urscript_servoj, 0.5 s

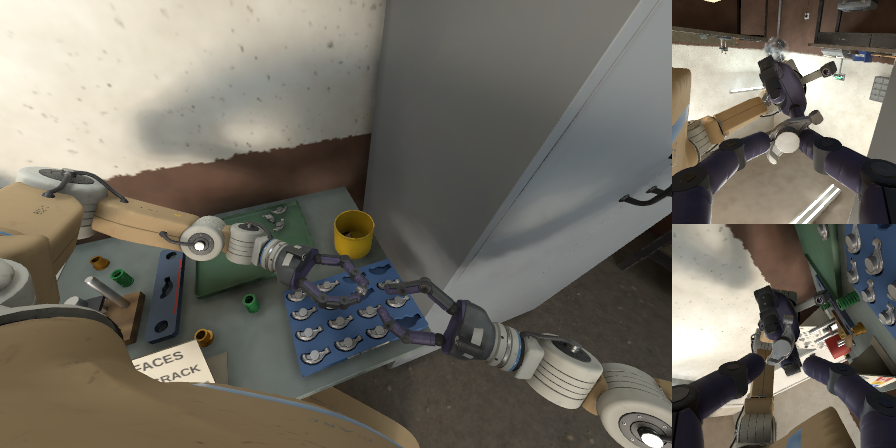R joints 72 38 -121 115 24 16 -91, 291 28 969, 0 100 -2, -53 -2 -85, 27, tips 0 -22 146, 0 22 146. L joints 61 61 -104 117 8 35 -31, 289 85 973, 0 -100 1, 99 -1 -13, 18, tips 0 17 146, 0 -17 146. Torso joints 479. Base. Head 25 47. Camera 95 34 1348, 62 28 -73, 42 -91 0
servoj([1.2643, 0.6632, -2.1073, 2.0006, 0.4106, 0.2727, -1.5826]) # right
rq_move(200) # right
set_thumb([0.000, -0.022, 0.146]) # right
set_index([0.000, 0.022, 0.146]) # right
servoj([1.0708, 1.0670, -1.8138, 2.0336, 0.1435, 0.6183, -0.5324]) # left
rq_move(219) # left
set_thumb([0.000, 0.017, 0.146]) # left
set_index([0.000, -0.017, 0.146]) # left
set_torso([0.479])
set_base([0.000, 0.000, 0.0000])
set_head([0.4309, 0.8195])

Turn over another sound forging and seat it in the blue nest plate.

servoj([1.2289, 0.5527, -2.0733, 1.9391, 0.4195, 0.2340, -1.6289]) # right
rq_move(199) # right
set_thumb([0.000, -0.023, 0.146]) # right
rq_move(249) # left
set_thumb([0.000, 0.007, 0.142]) # left
set_index([0.000, -0.002, 0.140]) # left
set_base([0.000, 0.000, 0.0001])
set_head([0.4282, 0.8193])
